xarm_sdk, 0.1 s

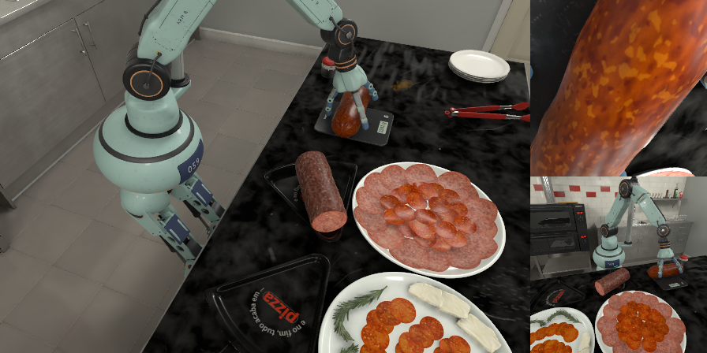R 499 248 57, 33 4 -94, 94 -2 33, 142, tips 0 -86 144, 71 41 147, -71 41 146. Camera 592 -713 733, -26 64 -72, 93 37 -1
arm.set_servo_cartesian([499.1, 248.5, 57.2, 160.8, -2.5, 89.7])
arm.set_gripper_position(850)
arm.move_thumb(0.0, -86.5, 143.8)
arm.move_index(71.2, 40.9, 146.7)
arm.move_middle(-71.3, 41.4, 146.5)

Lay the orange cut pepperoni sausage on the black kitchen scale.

arm.set_servo_cartesian([494.2, 247.5, 62.3, 159.8, -2.3, 89.7])
arm.move_thumb(0.0, -85.5, 144.8)
arm.move_index(70.8, 40.6, 146.9)
arm.move_middle(-71.4, 41.6, 145.9)
